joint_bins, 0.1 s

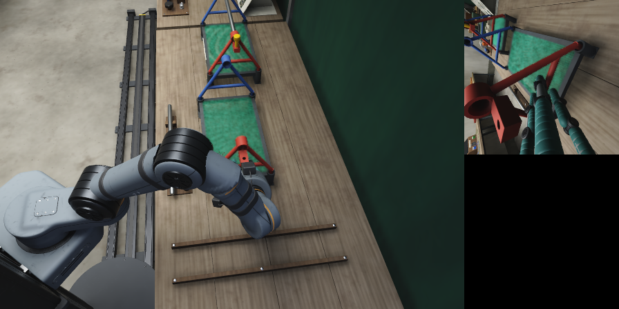R joints 47 20 43 107 35 83 -143, 499 -300 126, 65 53 -54, 34 -84 -42, 32. Torso joints 704. Base. Camera 7 -566 944, 51 31 -81, 53 -85 1

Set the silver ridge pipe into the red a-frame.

131 128 126 127 124 131 128 73 128 128 128 128
